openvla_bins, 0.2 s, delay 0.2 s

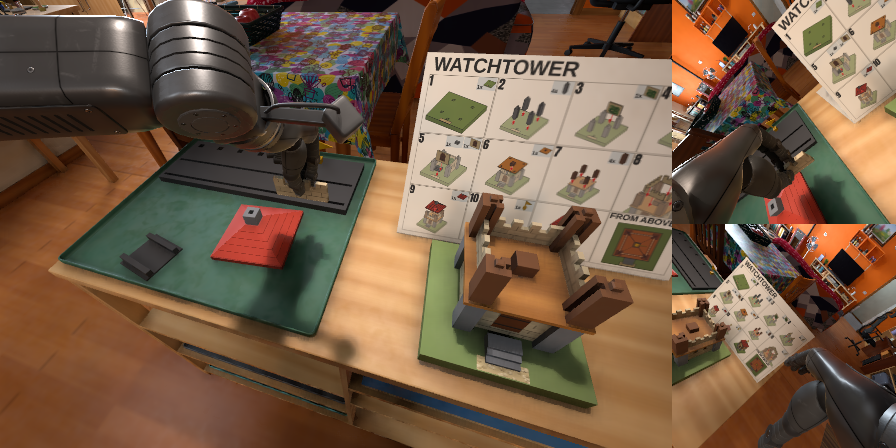R 476 -18 131, 6 67 74, -5 -74 67, 96, tips 15 -12 123, 21 106 124, 4 106 125, -13 107 122, -28 104 102. L -51 -59 419, 0 63 78, -30 74 -60, 1, tips 15 -39 124, 24 -54 126, 6 -54 125, -10 -42 56, -22 -41 51. Base. Camera 421, -6 -67 -74

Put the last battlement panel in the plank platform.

128 128 128 128 128 128 255 128 128 128 128 128 128 128 128 128 128 128 128 128 128 128 158 135 107 128 128 129 0 128 128 128 128 128 128 128 128 128 128 128 128 128 128 128 128 128 128
